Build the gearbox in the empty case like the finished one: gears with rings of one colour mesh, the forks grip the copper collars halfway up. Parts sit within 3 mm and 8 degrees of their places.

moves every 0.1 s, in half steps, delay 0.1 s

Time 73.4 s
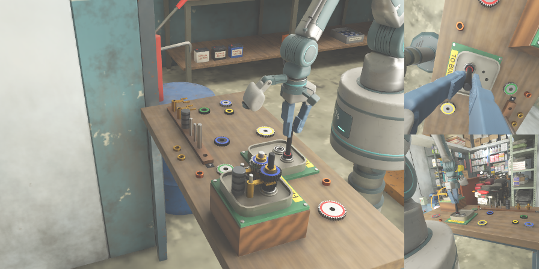C531 R563665525499600499406499465014e612528564

R502506502
R502502502
hold
hold
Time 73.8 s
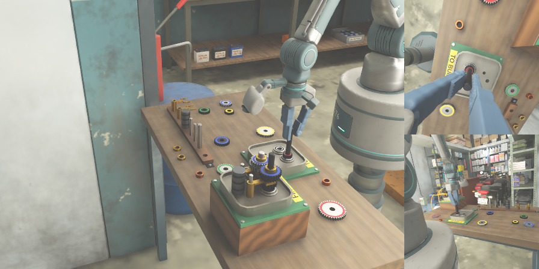C531 R563667525499600499407499465014e612529564

R502498504500500500510
R502498504500500500506
hold
hold
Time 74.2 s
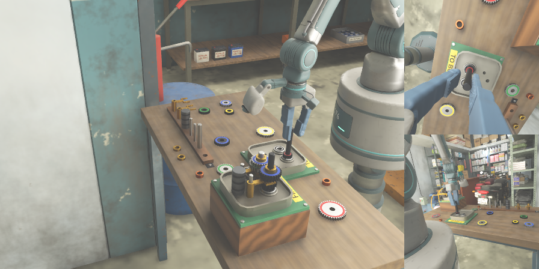C531 R563667525499600499407499465020e612529564

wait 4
R500496500
R498492500
R500480500
R500464504
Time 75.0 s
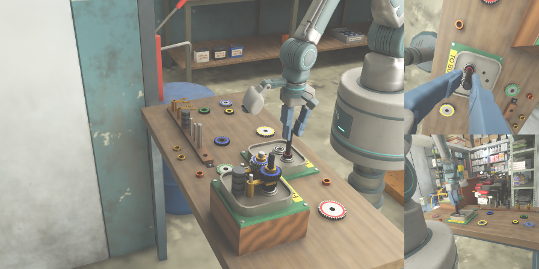C531 R563666525500600500407499465020e612529564

R488444508
R468434513500500500503
R429450527
R393474538
